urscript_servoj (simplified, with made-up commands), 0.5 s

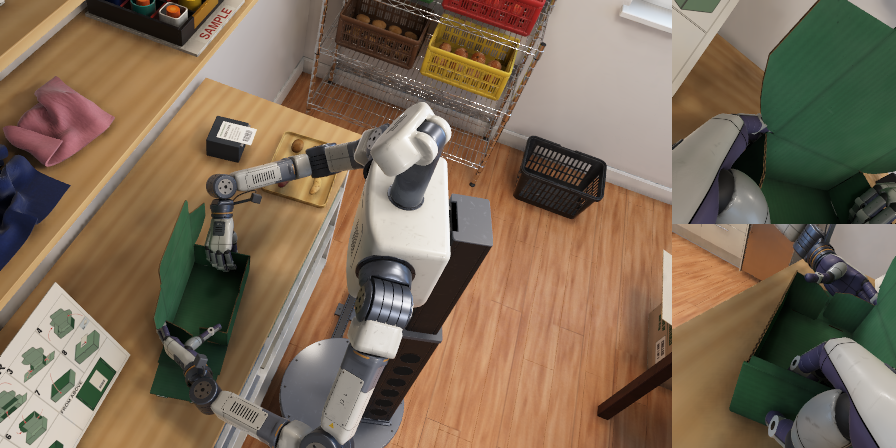R joints 27 31 -40 92 85 -78 -48, 427 -88 883, -29 16 -94, 10 99 13, 9, tips 18 37 121, 22 60 124, 4 62 124, -12 63 121, -27 63 109. L joints 10 43 -36 88 139 -31 -16, 501 129 922, -7 -99 -15, -100 6 7, 96, tips 15 32 111, 23 -118 118, 4 -110 125, -13 -116 118, -32 -113 97. Torso joints 796. Base. Camera 275 860 2366, -7 -61 -79, -98 -9 15
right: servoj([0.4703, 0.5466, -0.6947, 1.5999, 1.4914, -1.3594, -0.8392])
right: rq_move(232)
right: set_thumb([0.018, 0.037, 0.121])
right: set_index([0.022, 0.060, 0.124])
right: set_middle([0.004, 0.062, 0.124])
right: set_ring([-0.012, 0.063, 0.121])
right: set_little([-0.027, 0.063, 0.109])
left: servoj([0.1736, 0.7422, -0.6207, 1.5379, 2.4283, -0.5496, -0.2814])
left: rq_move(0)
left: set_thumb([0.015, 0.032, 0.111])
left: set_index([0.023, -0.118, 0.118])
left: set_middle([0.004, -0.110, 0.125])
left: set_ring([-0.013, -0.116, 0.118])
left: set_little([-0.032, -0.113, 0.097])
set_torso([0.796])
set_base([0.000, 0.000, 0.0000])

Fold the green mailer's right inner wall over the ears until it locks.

right: servoj([0.4624, 0.5408, -0.7011, 1.5916, 1.4813, -1.3483, -0.8443])
right: rq_move(255)
right: set_thumb([0.016, 0.038, 0.122])
right: set_index([0.020, 0.059, 0.124])
right: set_middle([0.004, 0.063, 0.125])
right: set_ring([-0.013, 0.063, 0.121])
right: set_little([-0.027, 0.062, 0.109])
left: servoj([0.2092, 0.7980, -0.6447, 1.5500, 2.4231, -0.5502, -0.1970])
left: set_thumb([0.014, 0.038, 0.105])
left: set_index([0.022, -0.131, 0.106])
left: set_middle([0.004, -0.130, 0.110])
left: set_ring([-0.012, -0.130, 0.106])
left: set_little([-0.033, -0.127, 0.080])
set_base([0.000, 0.000, 0.0002])
